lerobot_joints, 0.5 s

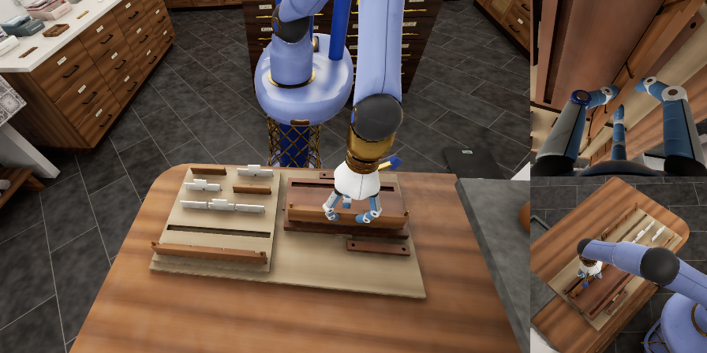R joints -38 43 -27 94 22 44 2, 553 158 83, 8 -3 -100, 100 1 8, 31, tips 0 -9 146, 26 16 146, -27 16 147. Torso joints 580. Base. Camera 884 56 610, -62 -14 -77, -13 99 -8
{"j1.pos": -38.2, "j2.pos": 43.3, "j3.pos": -26.9, "j4.pos": 94.0, "j5.pos": 22.0, "j6.pos": 44.3, "j7.pos": 2.3, "grip.pos": 22, "thumb_x.pos": 0.0, "thumb_y.pos": -8.8, "thumb_z.pos": 146.1, "index_x.pos": 26.3, "index_y.pos": 16.3, "index_z.pos": 146.2, "middle_x.pos": -26.6, "middle_y.pos": 16.0, "middle_z.pos": 146.5, "t1.pos": 580.3, "forward.pos": 0.0, "left.pos": 0.0, "turn_left.pos": 0.0}

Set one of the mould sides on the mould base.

{"j1.pos": -38.3, "j2.pos": 44.2, "j3.pos": -26.3, "j4.pos": 94.0, "j5.pos": 22.5, "j6.pos": 43.1, "j7.pos": 2.5, "grip.pos": 12, "thumb_x.pos": 0.0, "thumb_y.pos": 2.9, "thumb_z.pos": 139.6, "index_x.pos": 25.4, "index_y.pos": 8.6, "index_z.pos": 144.9, "middle_x.pos": -25.4, "middle_y.pos": 7.4, "middle_z.pos": 145.0, "t1.pos": 580.3, "forward.pos": 0.1, "left.pos": 0.0, "turn_left.pos": 0.0}
